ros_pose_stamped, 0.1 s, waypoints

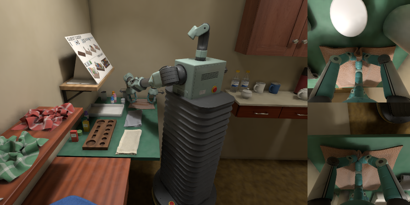R 539 15 819, 7 9 -99, -46 89 5, 4, tips 0 -13 143, 6 5 142, -8 4 143. L 640 171 820, -6 -10 -99, 100 -5 -5, 5, tips 0 11 143, 8 -6 143, -10 -5 143. Base. Camera -697 809 1511, 75 -50 -43, -54 -84 4
right_pose: {position: {x: 0.5386, y: 0.0153, z: 0.8191}, orientation: {x: -0.235, y: 0.970, z: 0.036, w: 0.043}}
right_gripper: {position: 0.0039}
right_thumb: {thumb_x: 0.0000, thumb_y: -0.0126, thumb_z: 0.1435}
right_index: {index_x: 0.0060, index_y: 0.0054, index_z: 0.1423}
right_middle: {middle_x: -0.0082, middle_y: 0.0042, middle_z: 0.1425}
left_pose: {position: {x: 0.6404, y: 0.1706, z: 0.8195}, orientation: {x: 0.723, y: 0.688, z: -0.055, w: 0.017}}
left_gripper: {position: 0.0051}
left_thumb: {thumb_x: 0.0000, thumb_y: 0.0110, thumb_z: 0.1432}
left_index: {index_x: 0.0077, index_y: -0.0056, index_z: 0.1427}
left_middle: {middle_x: -0.0099, middle_y: -0.0051, middle_z: 0.1429}
base: {forward: 0.0000, left: 0.0000, turn_left: 0.000}

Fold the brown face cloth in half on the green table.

right_pose: {position: {x: 0.5418, y: 0.0161, z: 0.8396}, orientation: {x: -0.240, y: 0.969, z: 0.039, w: 0.043}}
right_gripper: {position: 0.0045}
right_thumb: {thumb_x: 0.0000, thumb_y: 0.0035, thumb_z: 0.1344}
right_index: {index_x: -0.0126, index_y: -0.0075, index_z: 0.1273}
right_middle: {middle_x: 0.0114, middle_y: -0.0066, middle_z: 0.1280}
left_pose: {position: {x: 0.6360, y: 0.1718, z: 0.8401}, orientation: {x: 0.725, y: 0.686, z: -0.058, w: 0.013}}
left_gripper: {position: 0.0041}
left_thumb: {thumb_x: 0.0000, thumb_y: -0.0050, thumb_z: 0.1341}
left_index: {index_x: -0.0119, index_y: 0.0068, index_z: 0.1284}
left_middle: {middle_x: 0.0103, middle_y: 0.0055, middle_z: 0.1286}
base: {forward: 0.0001, left: 0.0000, turn_left: -0.001}
